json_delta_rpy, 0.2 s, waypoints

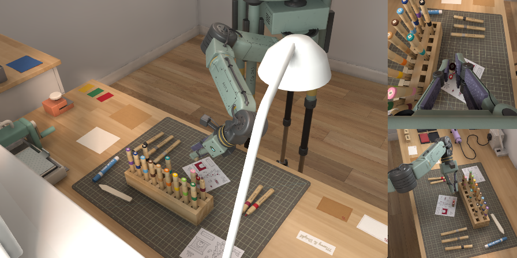R 592 -419 135, -44 -55 -71, -78 62 0, 12. Camera 1405 -459 871, -78 4 -62, 10 99 -7

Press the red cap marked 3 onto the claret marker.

{"arm": {"position": {"x": 37.6, "y": 12.4, "z": 43.2}, "rotation": {"roll": 0.0, "pitch": 0.0, "yaw": 6.0}, "grip": 0.00}}
